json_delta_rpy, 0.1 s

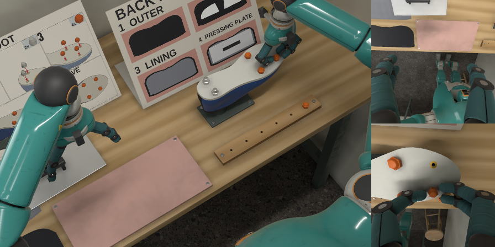R 570 -360 137, 0 0 -100, 9 -100 0, 21, tips 0 -20 129, 12 18 131, -12 20 131. L 455 223 357, 0 0 -100, 0 -100 0, 126, tips 0 75 145, 12 -74 147, -12 -74 147. Base. Camera -151 303 1386, 46 -24 -85, -52 -86 -4

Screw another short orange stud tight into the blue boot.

{"right": {"position": {"x": -0.3, "y": -0.7, "z": -0.9}, "rotation": {"roll": -0.1, "pitch": 0.1, "yaw": 12.7}}}
